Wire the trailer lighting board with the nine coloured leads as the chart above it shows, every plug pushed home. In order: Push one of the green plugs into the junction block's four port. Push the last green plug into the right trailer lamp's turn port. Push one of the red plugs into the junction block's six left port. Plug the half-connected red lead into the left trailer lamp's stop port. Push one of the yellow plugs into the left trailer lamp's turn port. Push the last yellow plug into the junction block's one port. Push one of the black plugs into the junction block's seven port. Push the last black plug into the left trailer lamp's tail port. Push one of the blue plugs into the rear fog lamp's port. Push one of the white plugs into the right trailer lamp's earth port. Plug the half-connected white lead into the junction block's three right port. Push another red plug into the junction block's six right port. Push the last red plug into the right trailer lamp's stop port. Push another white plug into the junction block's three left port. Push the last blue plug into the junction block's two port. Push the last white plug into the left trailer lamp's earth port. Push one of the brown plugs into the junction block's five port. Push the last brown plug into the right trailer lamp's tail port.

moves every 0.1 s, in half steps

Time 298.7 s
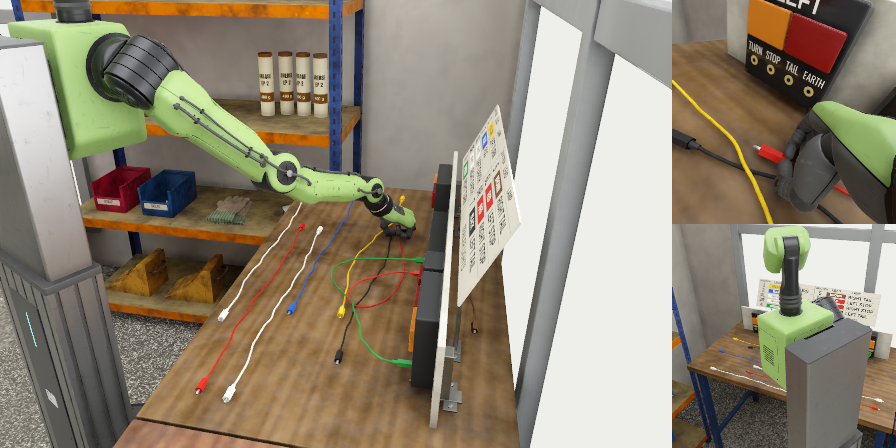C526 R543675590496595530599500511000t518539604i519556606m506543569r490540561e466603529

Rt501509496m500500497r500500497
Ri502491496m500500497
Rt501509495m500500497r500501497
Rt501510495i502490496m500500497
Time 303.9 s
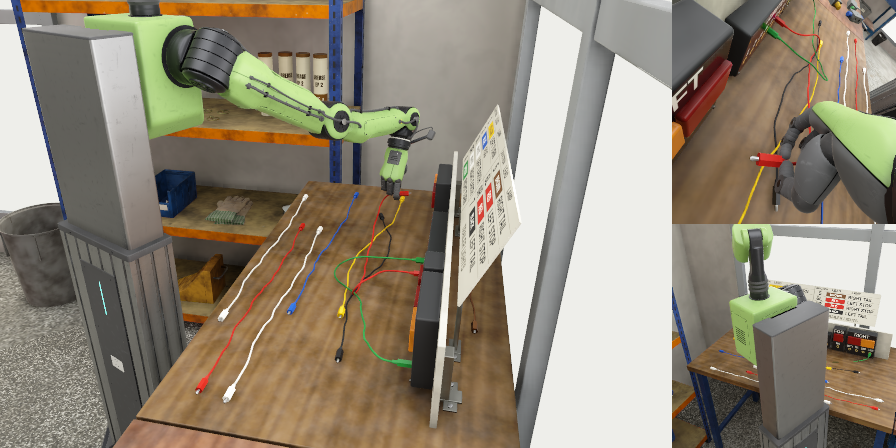C526 R545652613502597523464522409000t516540605i522554607m506545563r490543556e497587579

B550501512
B539500509
B527500505
B513500503
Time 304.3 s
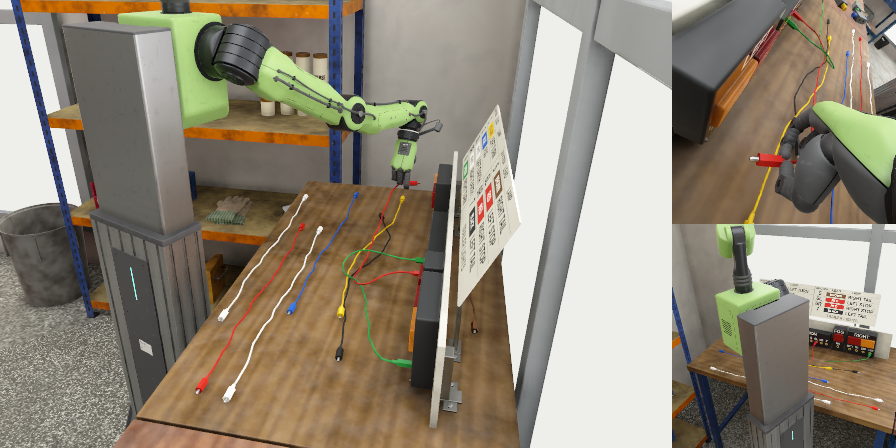C526 R553653631501597523467522408000t516540605i522554607m506545563r490543556e506587596

hold
hold
hold
hold
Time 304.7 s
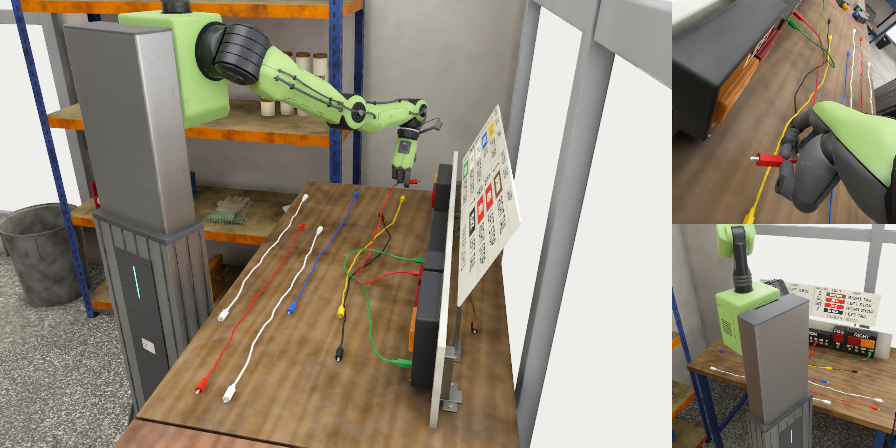C526 R553652632501597523467522408000t516540605i522554607m506545563r490543556e507587597

R502502504500500500500
hold
R498498499
hold
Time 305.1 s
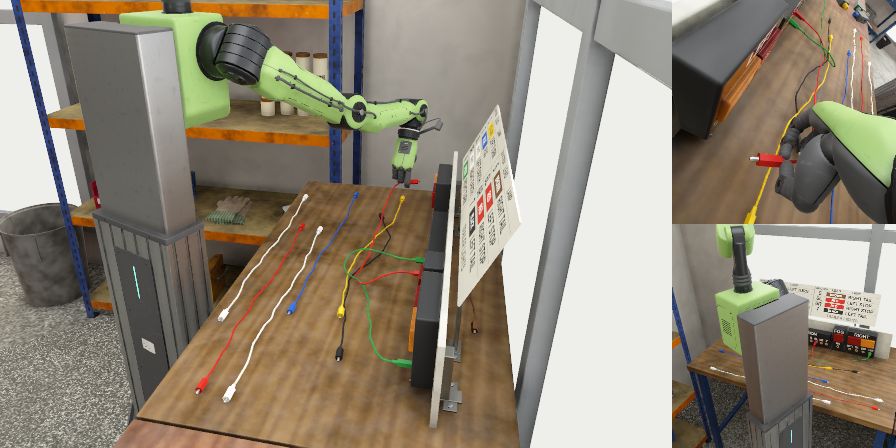C526 R553652632501597523467522408000t516540605i522554607m506545563r490543556e507587597

hold
hold
R500504496500504496500
R501508487499508490500
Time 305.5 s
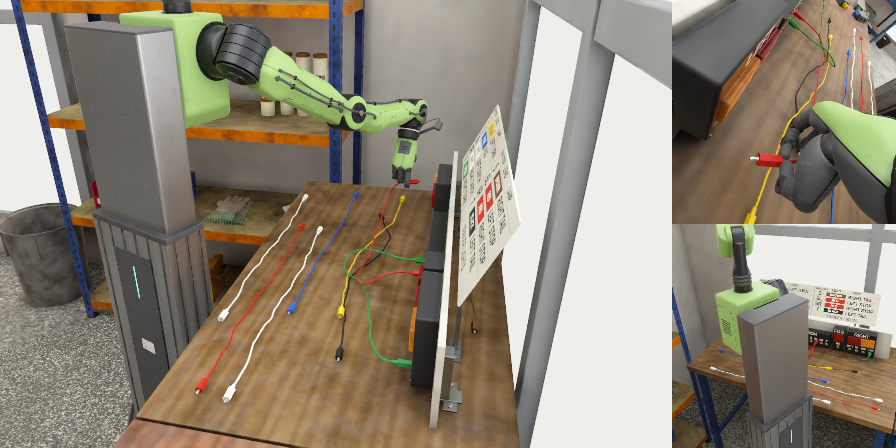C526 R553652632503597523466523409000t516540605i522554607m506545563r490543556e506589597

R502520466498510487500
R503532448496512484500
R501542440496510484500
R499544443498506485500
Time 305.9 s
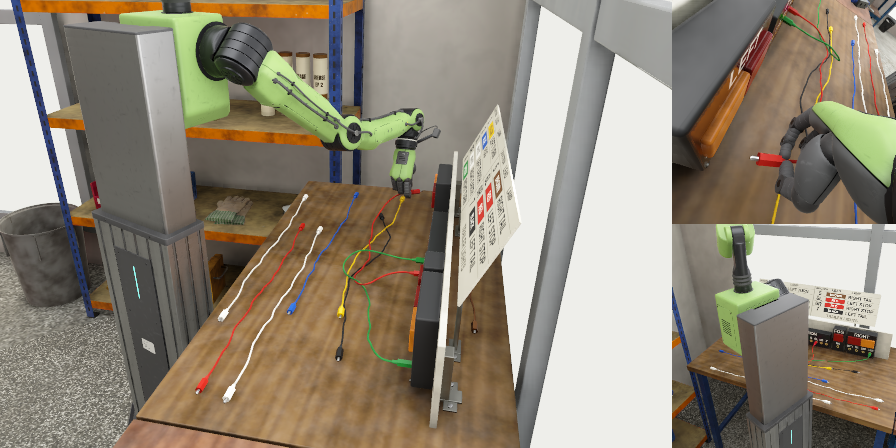C526 R554658622515597520462525411000t516540605i522554607m506545563r490543556e503600587

R500538458500500488500
R500528472502498489500
R501516487
hold
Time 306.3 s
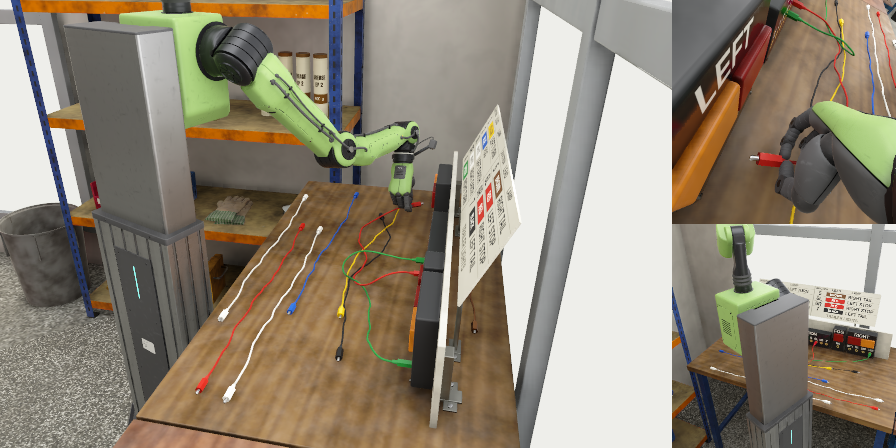C526 R554665616522595521464528411000t516540605i522554607m506545563r490543556e500607579

hold
hold
R506502501499502502500
R513504501498506503500
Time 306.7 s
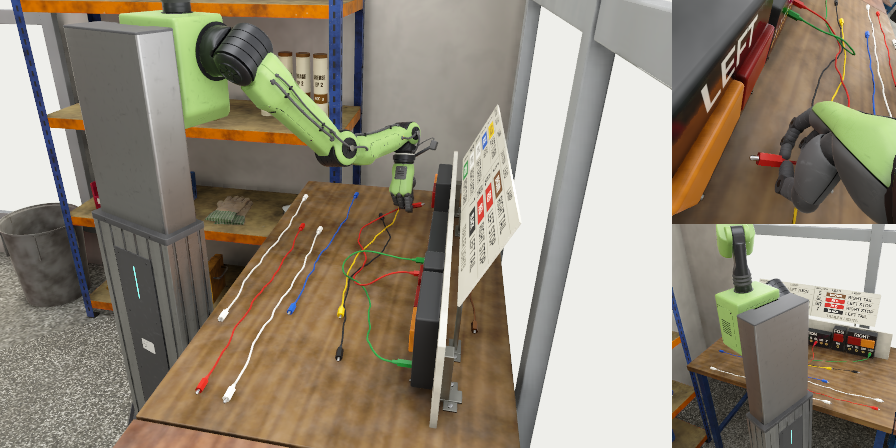C526 R555665616521596520463527411000t516540605i522554607m506545563r490543556e500606580

R518504501498508503500
R519504500497508505500
R517502499497508505500
R513502498497508505500
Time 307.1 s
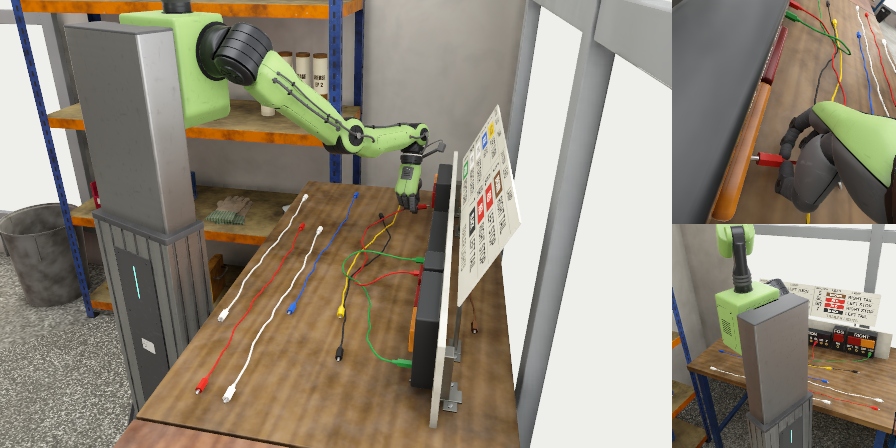C526 R559666616519597517456524413000t516540605i522554607m506545563r490543556e505600585

R509502496497508505500
R508500495497508505500
R506498494497508505500
R503498495497508505500
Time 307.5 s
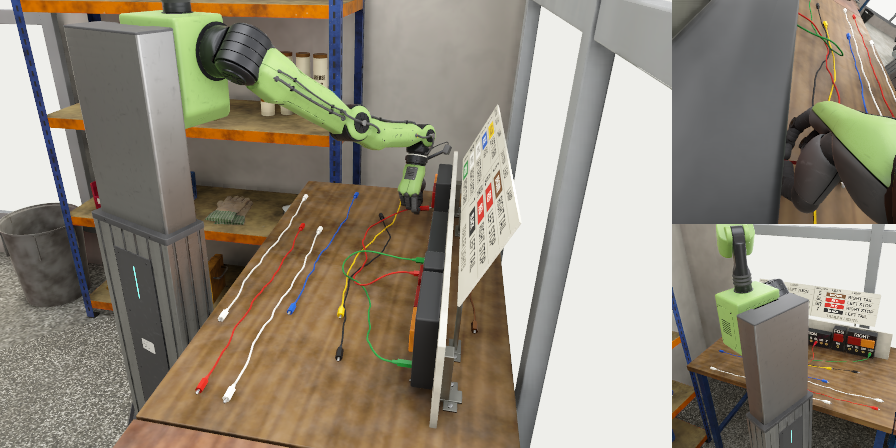C526 R560666614516598514450520415000t516540605i522554607m506545563r490543556e509593589

R503496495497506505500
R500496496498504503500
R505498496500502500500
R511500497501500498500
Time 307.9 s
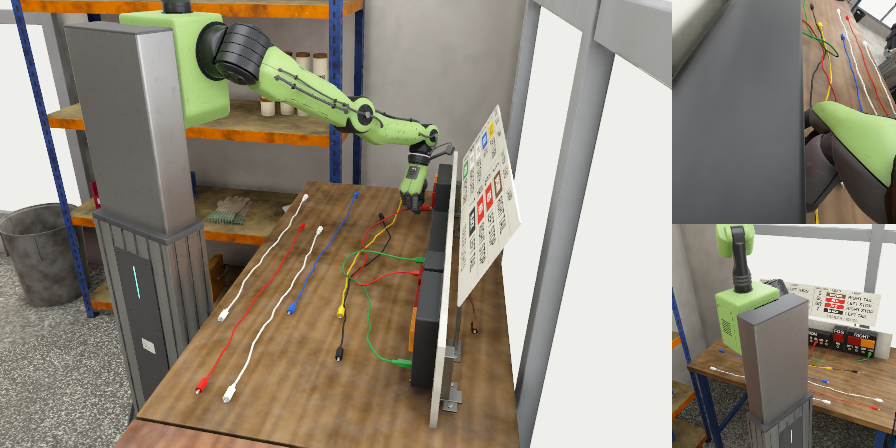C526 R561666614515598513448519417000t516540605i522554607m506545563r490543556e511588591

R513496498504500498500
R512494503
R510494503502500497500
R507496500
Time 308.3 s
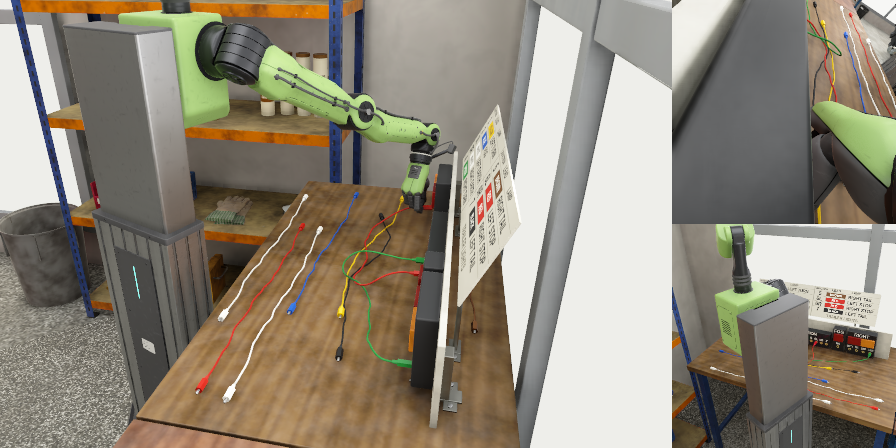C526 R563665614517598514448521417000t516540605i522554607m506545563r490543556e512586592

hold
hold
hold
R514496497
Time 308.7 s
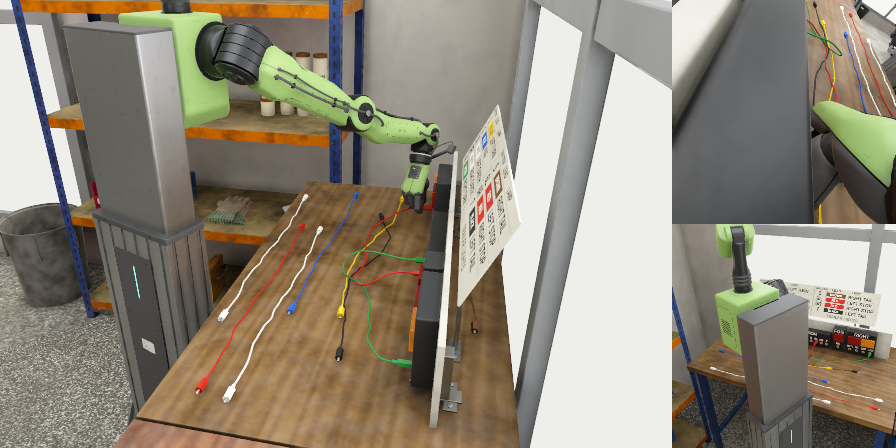C526 R563665614517598514448521417000t515540605i522554607m506545563r490543556e512587591

R522496495503498495500
R527496493504498493500
R531494491504500493500t504511494i499489494
R531492491
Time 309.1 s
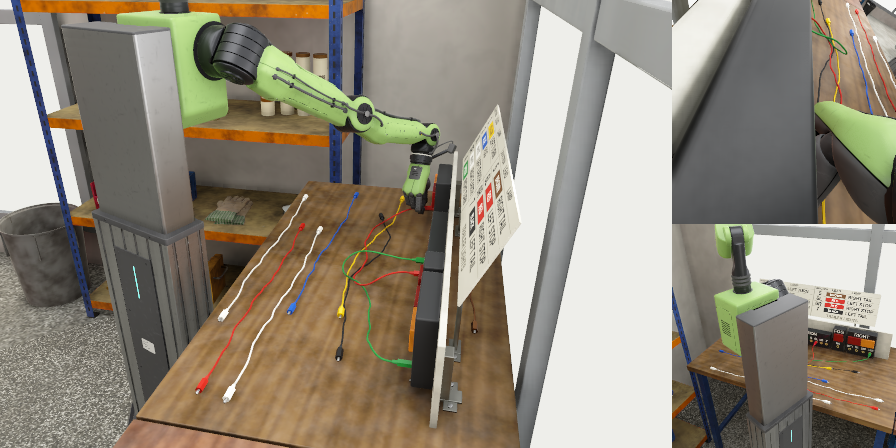C526 R565665614520597516450524417000t515541605i521555607m506545563r490543556e512588590

R528494492
hold
R521498492
hold
R512500496502500501500
R503502499500500504500
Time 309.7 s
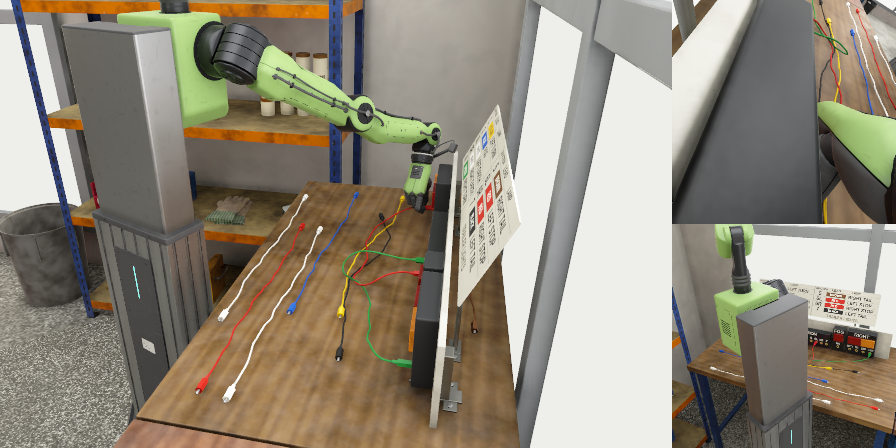C526 R565665614519597516450524417000t514541606i520555607m506545563r490543556e512587590

R500502500t504507496i501492496m500499503r500499502
R498502499t504499499i500499499m500498507r500498506
R498502499499500502500t503494501i499505501m500499507r500499507
Rt503494501i498506501m500499508r500499506
